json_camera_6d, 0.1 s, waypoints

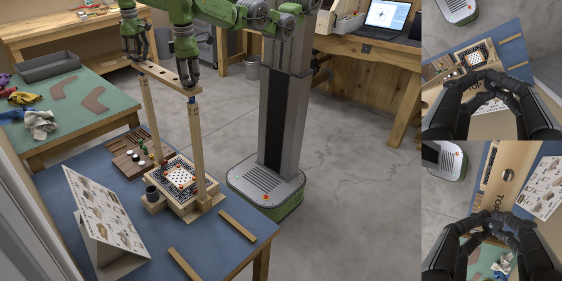R -280 -321 1135, 6 80 59, -48 55 -69, 1, tips 20 -11 146, 18 6 145, -18 11 146, -18 -8 144. L -68 -186 931, 6 80 60, 29 56 -77, 0, tips 21 -2 142, 18 -13 146, -18 1 142, -18 11 146. Base. Camera 1663, -6 -80 -60
{"right": {"position": [-0.280, -0.321, 1.135], "rotation": [0.875, 0.242, -0.419, -0.480, 0.546, -0.686], "gripper": 0.001, "thumb": [0.020, -0.011, 0.146], "index": [0.018, 0.006, 0.145], "middle": [-0.018, 0.011, 0.146], "ring": [-0.018, -0.008, 0.144]}, "left": {"position": [-0.068, -0.186, 0.931], "rotation": [0.954, -0.224, 0.200, 0.294, 0.562, -0.773], "gripper": 0.000, "thumb": [0.021, -0.002, 0.142], "index": [0.018, -0.013, 0.146], "middle": [-0.018, 0.001, 0.142], "ring": [-0.018, 0.011, 0.146]}, "base": [0.000, 0.000, 0.000]}

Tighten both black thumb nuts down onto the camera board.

{"right": {"position": [-0.281, -0.322, 1.135], "rotation": [0.867, 0.255, -0.427, -0.494, 0.540, -0.681], "gripper": 0.009, "thumb": [0.019, -0.015, 0.146], "index": [0.018, 0.015, 0.146], "middle": [-0.018, 0.014, 0.146], "ring": [-0.018, -0.016, 0.146]}, "left": {"position": [-0.067, -0.186, 0.929], "rotation": [0.955, -0.222, 0.196, 0.289, 0.562, -0.775], "gripper": 0.005, "thumb": [0.020, 0.013, 0.146], "index": [0.018, -0.014, 0.146], "middle": [-0.018, -0.013, 0.146], "ring": [-0.018, 0.014, 0.146]}, "base": [0.000, 0.000, 0.001]}
